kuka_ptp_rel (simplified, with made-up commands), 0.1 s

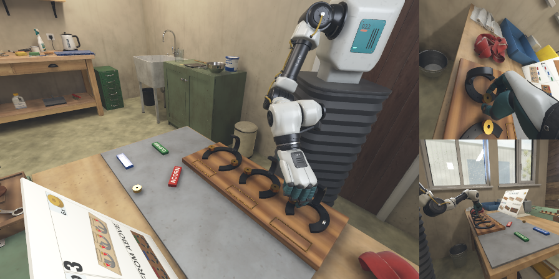R joints 17 18 91 31 -74 -20, 526 -305 54, 0 0 -100, 93 36 0, 15, tips 14 25 124, 16 65 126, 6 45 69, -10 42 62, -22 41 56. Torso joints 442. Base. Camera 928 -525 447, -87 -4 -50, -7 100 5

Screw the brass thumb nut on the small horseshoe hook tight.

GRIP(12.3)
SET_thumb({thumb_x -4.8, thumb_y 2.4, thumb_z 0.0})
SET_index({index_x 5.2, index_y -2.8, index_z -0.1})
